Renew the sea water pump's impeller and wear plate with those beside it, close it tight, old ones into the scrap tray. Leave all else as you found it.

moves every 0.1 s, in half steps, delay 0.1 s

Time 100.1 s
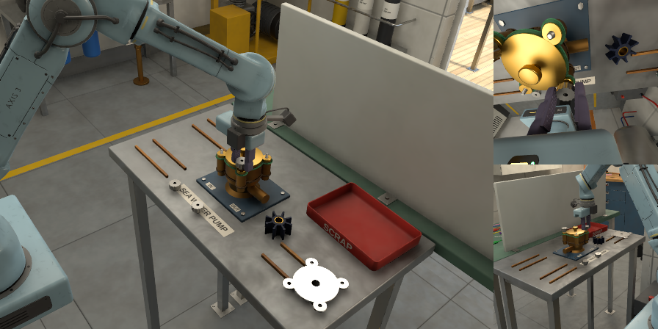C538 R503656448500600499556499417026e429573437

hold
R500500500500492500500
R503500504500452500490
R505498507499410502500
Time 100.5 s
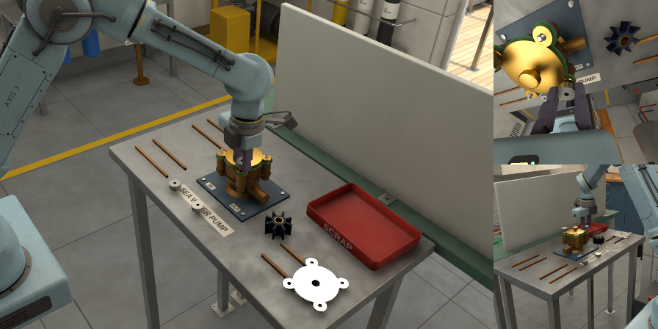C538 R503656448501600500558499419025e429572436

R506498510499392502500
R504498511500388500500e515500471
R501498512500390500500e512500472
R498498513500388500500e510502476
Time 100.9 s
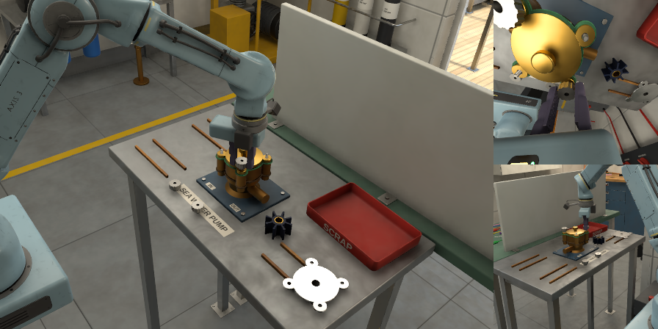C538 R504656450500600500599500486025e432573431

R496498512500388500500e507500477
R495498511500388500500e506500479
R491498509500390500500e505500478
R489498508500388500500e503498477
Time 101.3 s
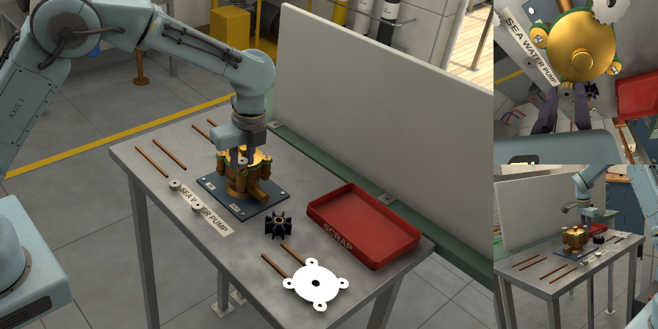C538 R503656453501600500568500574025e433573426

R488498505500390500500e503498477
R487498503500388500500e504498475
R488498501498388499500e502498474
R487498498498390499500
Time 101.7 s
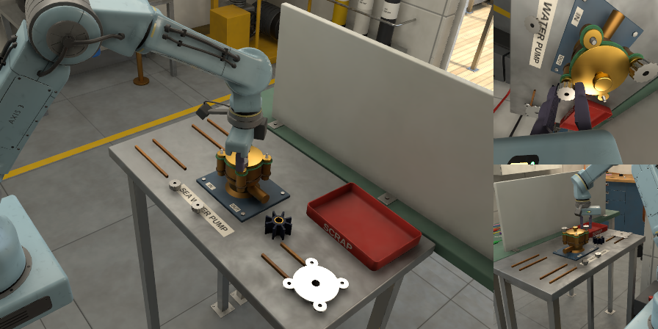C538 R501656454500600500500500600025e434572420

R489498495500392500500
R490498493500392500500
R491498491498392499500
R494498490498394499500
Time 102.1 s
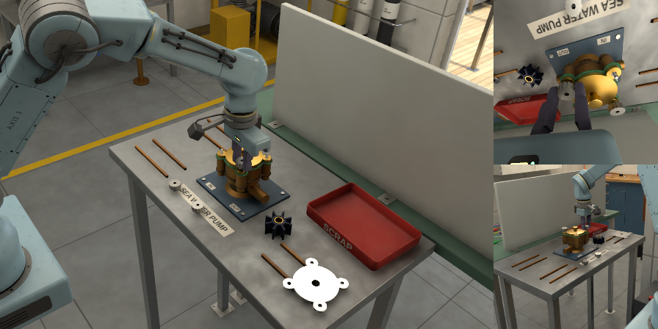C538 R499656453500600500426500567025e434572415

R496498489500394500500
R499498488500394500500
R501498489500394500500e510508467
R503498490500394500500e513510466
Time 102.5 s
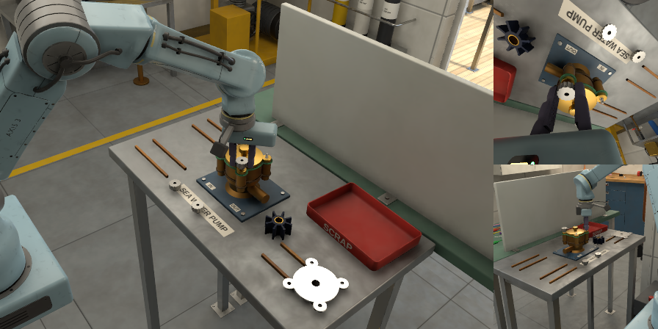C538 R498656450500600500400500493025e436574408

R505498491500398500500e511510470
R506498492500398500500e513512471
R508498493500398500500
R507498495500410500500
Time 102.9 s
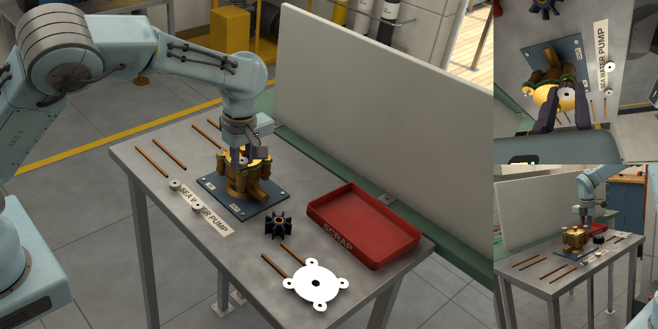C538 R499656448500600500443500418025e439576402

R505498498500446500500
R503498499500482500510
R500498500500498500509
hold
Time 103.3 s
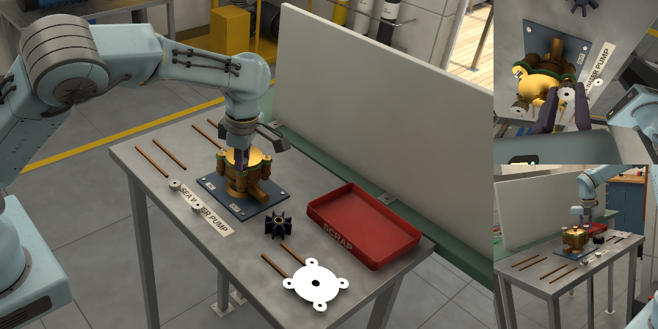C538 R500656448500600499464499407028e440577400

hold
hold
hold
R493500501501542498500
R487502503501586498500
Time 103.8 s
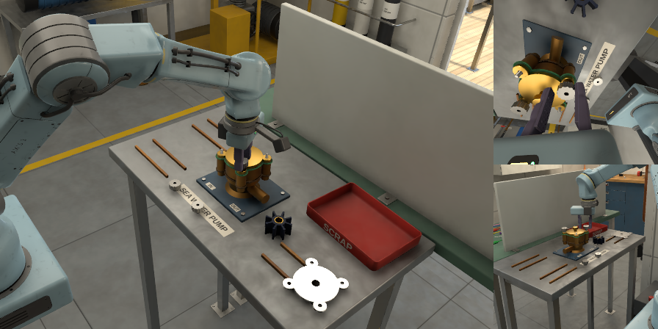C538 R500656448500600500460500409034e439576401

R487500504500602500500
R491500509502600501500
R494500512500600500500e490492524
R495500513500602500500
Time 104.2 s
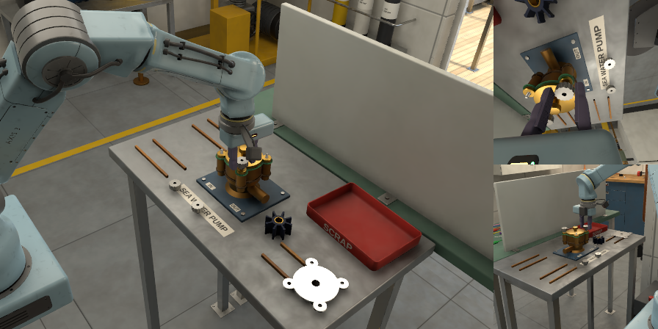C538 R498656449500600500407500462034e436573407

R500500513500600500500
R502500514500602500500
R504500513500606500500
R507500513500606500500
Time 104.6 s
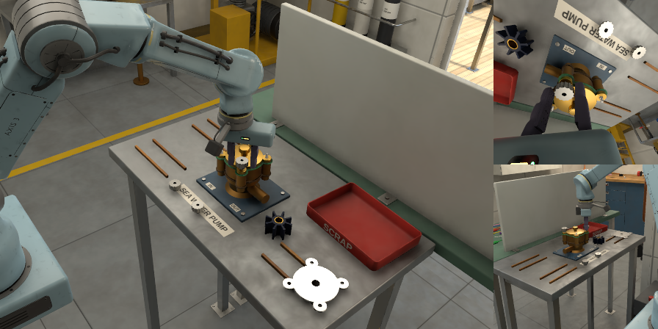C538 R498656452500600500408501539034e434572414

R510500512500604500500
R513500509500606500500e503504524
R512500506500608500500
R514502503500612500500
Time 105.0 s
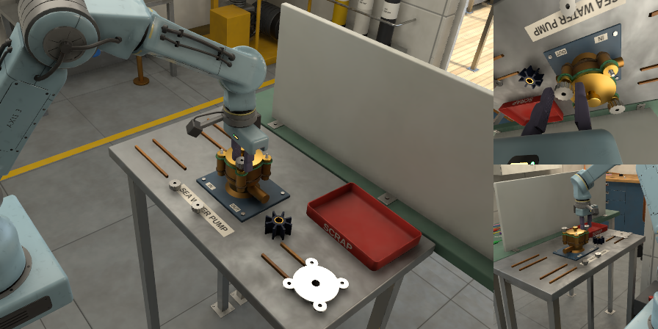C538 R500656454501600500465501594034e434572420

R515500501500612500500
R515500497502610501500
R514500494502612501500
R513500493500610500500
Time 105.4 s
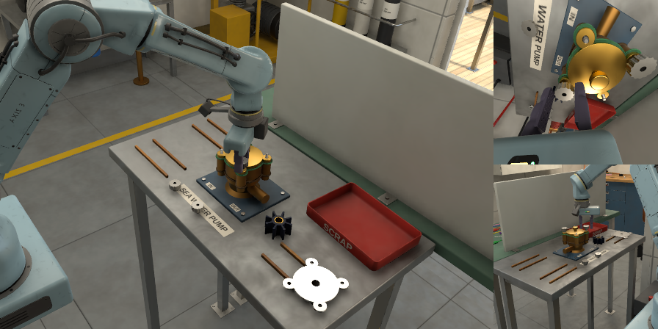C538 R503656454500600500548500588034e434573426

R510500489500610500500e498502517
R507500486500610500500e497500514
R505500485500610500500e495500518
R503500486500610500500
